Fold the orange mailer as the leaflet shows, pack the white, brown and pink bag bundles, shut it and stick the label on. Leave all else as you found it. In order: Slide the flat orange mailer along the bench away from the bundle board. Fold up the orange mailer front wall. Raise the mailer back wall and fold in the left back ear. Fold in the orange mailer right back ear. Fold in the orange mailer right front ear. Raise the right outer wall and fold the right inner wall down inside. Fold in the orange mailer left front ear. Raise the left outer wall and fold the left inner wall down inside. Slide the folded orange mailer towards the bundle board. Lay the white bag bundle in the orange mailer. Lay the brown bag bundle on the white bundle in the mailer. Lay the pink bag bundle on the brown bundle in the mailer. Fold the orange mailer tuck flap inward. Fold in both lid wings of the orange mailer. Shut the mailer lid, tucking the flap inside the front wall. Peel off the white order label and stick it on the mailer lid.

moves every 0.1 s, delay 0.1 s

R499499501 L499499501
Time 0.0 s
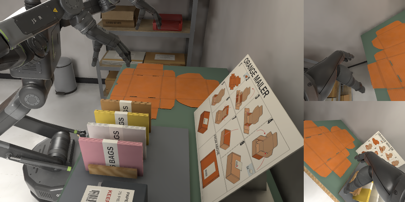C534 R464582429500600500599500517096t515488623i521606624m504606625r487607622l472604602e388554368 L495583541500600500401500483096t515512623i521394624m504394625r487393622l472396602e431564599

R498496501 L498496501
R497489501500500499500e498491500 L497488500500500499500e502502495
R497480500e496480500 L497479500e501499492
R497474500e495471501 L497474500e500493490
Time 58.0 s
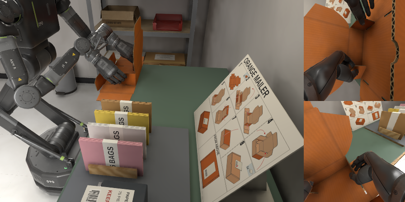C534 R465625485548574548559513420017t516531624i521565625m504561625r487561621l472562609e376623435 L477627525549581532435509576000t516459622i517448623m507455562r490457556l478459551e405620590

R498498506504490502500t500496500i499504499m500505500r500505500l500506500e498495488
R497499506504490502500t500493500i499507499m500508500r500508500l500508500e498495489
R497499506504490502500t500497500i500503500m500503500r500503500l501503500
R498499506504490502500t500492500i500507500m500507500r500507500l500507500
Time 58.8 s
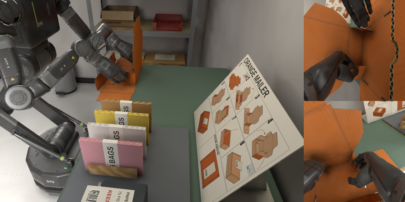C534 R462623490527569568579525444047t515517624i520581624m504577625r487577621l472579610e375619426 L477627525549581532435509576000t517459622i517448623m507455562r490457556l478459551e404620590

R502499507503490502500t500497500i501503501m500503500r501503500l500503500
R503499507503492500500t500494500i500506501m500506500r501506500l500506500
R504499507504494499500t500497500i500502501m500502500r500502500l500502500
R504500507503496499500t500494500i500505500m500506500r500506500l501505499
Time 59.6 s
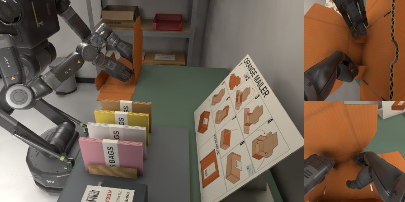C534 R464623497514561578588528462069t515506624i521592625m504588625r488589621l472591609e377617424 L477627525549581532435509576000t517459622i517448623m507455562r490457556l478459551e405620590

Ri500501500
Ri500499500
hold
R501500501i500498500 Lt507476488
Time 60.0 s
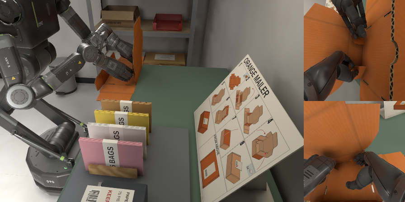C534 R465623497514561578589527463073t515504624i521593625m504590625r488590621l473592608e377617425 L477627525549581532435509576000t516460623i517448623m507455562r490457556l478459551e405620590

R499500500500499500500t500496500i500502500m500504500r500504500l500503499
R491497495498495502500
R482495489496490504500
R480493485495488505500t500495500i500506499m500505500r500505500l500504498
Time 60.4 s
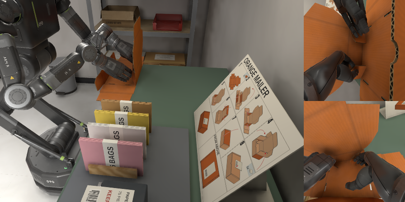C534 R462622496509562578590528467078t515500624i521594626m504593625r487594621l473595607e377616423 L477627525549581532435509576000t516460622i517448623m507455562r490457556l478459551e405620590

R482494483494487505500t500497500m500503500r500503500l500502499
R487495479492485504500t500494500i500506500m500506500r500506500l499505498
R492497475492484503500t500497500i500501501m500503500r500503500l499504498
R498498473492484501500t500494499i500503500m500506500r500506500l499506497
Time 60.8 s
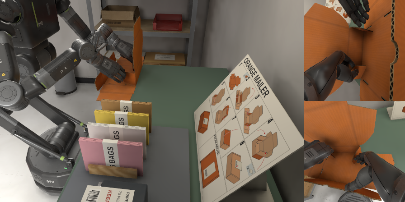C534 R454620487489570570593532483091t515494625i521601625m504599625r487599622l472597606e377608412 L477627525549581532435509576000t516460622i517448623m507455562r490457556l478459551e405620590

R502499473492485499500t500497500i500501500m500503500r500503500
R506500473492486498500t501495499i500505499m500506500r500506500l500506497
R508501475493487497500
R506501486496492498500
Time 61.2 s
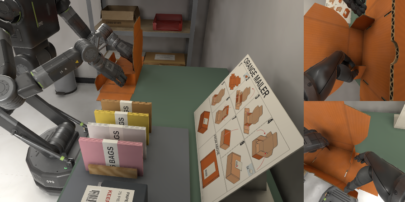C534 R454620474476578558596529500096t515489623i521605625m504605626r487606622l472603603e379600405 L477627525549581532435509576000t516460622i517448623m507455562r490457556l478459551e405620590

R502500496499497499500
R500500501t500499500
Lt506477489
R499499500500500498500
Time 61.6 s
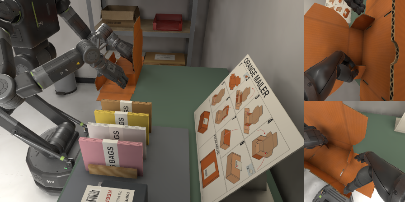C534 R455621472475579555596528505096t515488623i521606624m504606625r487607622l472604602e379598404 L477627525549581532435509576000t516460622i517448623m507455562r490457556l478459551e405620590

R490496494501502488500
R480493488502504478500t500503501i500498501m500497500r500497500l500498501
R473495486504505475500e435476471
R471498487507504476500t500503501i500496501m500499500r500499500l499500500e437458469
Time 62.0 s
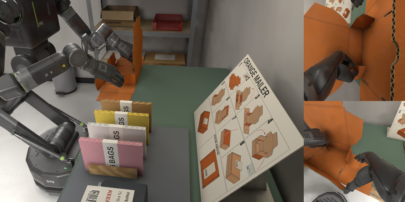C534 R450619468495581558600506501096t515489623i521605624m504605625r487605622l472603603e367597399 L477627525549581532435509576000t516460622i517448623m507455562r490457556l478459551e405620590

R473501490508504480500t500502501i500497501r500496500l500498501e449454476
R476504493508503483500t500507502i500498501m500498500e460465487
R478506495508503486500t499502500i500503499m500499500r500499500l500501500e464484498
R475512497509505489500t499504500i500499499m500495500r500496500l500500501
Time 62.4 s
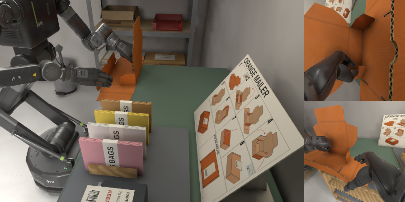C534 R440620464521572566597477495092t516494625i521600626m504603625r487601622l472601604e345580389 L477627525549581532435509576000t516460622i517448623m507455562r490457556l478459551e404620591

R471519499510507493500i500497499m500495500
R468522503510510495500t500503500i500496500m500495500r500495500l500494503
R465519510510514495500t500503500i500496500m500495500r500496500
R470514519509517496500t500503500i500495500m500495500r500495500l500496502
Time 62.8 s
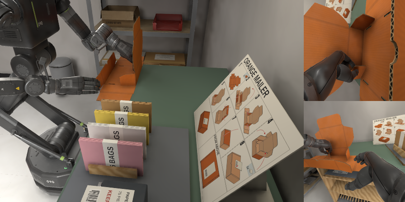C534 R427627464537559572592468479085t515498625i521597625m504598625r487597622l472597606e323587398 L477627525549581532435509576000t516460622i517448623m507455562r490457556l478459551e404620591

R481510525507518498500t500500499i500499500m501500500r500497500
R492507529506518499500t500510501i500495501m500498500
R502504529504518501500t500501500i500499500m500498500
R507502525502516503500t500506500i500496500e488520588
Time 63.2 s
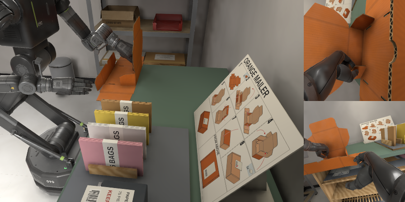C534 R420631474558550564581468451074t515504625i521592626m504594625r488593622l472594607e299603434 L477627525549581532435509576000t516460622i517448623m507455562r490457556l478459551e404620591

R507500514501509502500t501512500i500493500m500496500e497509550
Rt500497500i500501500m500499500e499502515
hold
hold
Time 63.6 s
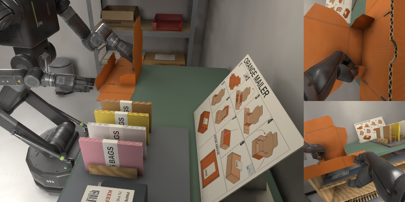C534 R422631479564551558576470442068t515507625i521589626m504591625r488593622l472594607e296609458 L477627525549581532435509576000t516460622i517448623m507455562r490457556l478459551e405620590

Rt500497499m500501500
R501500501
hold
hold
R503499499t500501500i500501500l500499500
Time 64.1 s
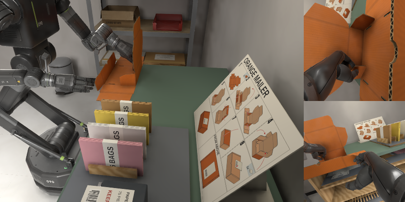C534 R422631479564551558576470442076t515501624i521592626m504592625r488593622l472594607e296609458 L477627525549581532435509576000t516460622i517448623m507455562r490457556l478459551e405620590

R512497496499497502500i500499500m500499500r500499500
R522496494496493504500t500503500m500497500r500497500l500498501
R528494496494491506500t500504501i500499500m500499500r500497500e536521463
R529493500492492508500t500512500i500496500m500497500r500495500l500496502e542521468
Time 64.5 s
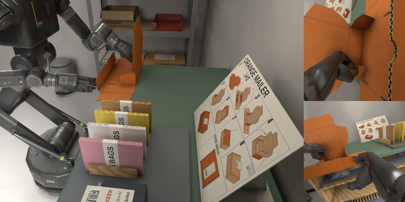C534 R426630478560554560580471447074t515503624i521591626m504591625r488592622l472593608e301613452 L477627525549581532435509576000t516460622i517448623m507455562r490457556l478459551e405620590

R528493505490492509500t501523498i500490500m500494499e546520474
R526492509490491509500t501525497i500488500m500493499r500496500l500496501e549518478
R523492512490491508500t502526495i500485499m500488499r500496500l500497500
R519494514489492506500t499488501i501501500m500496501r500495500l500497500
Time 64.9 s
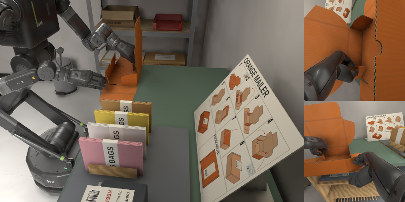C534 R437628479544568558589475461043t516524623i520580626m504585625r488587622l472588609e321622440 L477627525549581532435509576000t516460622i517448623m507455562r490457556l478459551e405620591

R514496515490493505500i501507500r500496500
R510497515491493503500t499485502i501504500m500499501r500494500l500495500
R508498514491491501500t500496500r500496500l500497500
R507500512491489500500t500503500i500497500m500497500r500498500l500499500 Lt505476489i507531478
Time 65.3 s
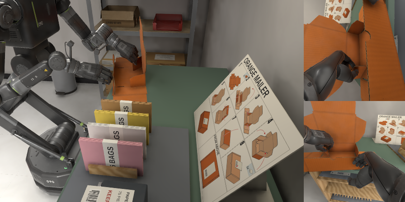C534 R443627484534578552594477473048t515516624i521580625m504580625r488582622l472585609e338626437 L477627525549581532435509576000t516460622i517448623m507455562r490457556l478459551e404620591

R506501509492488499500t500503500i500499500r500497500l500496500
R505501508492486498500t501510499i499495499m500498499r500495500l500493500
R503500508492483497500t501520497i499490499m500495499
R502500507492480497500t501521495i499489498m501495499r500495500l500495500
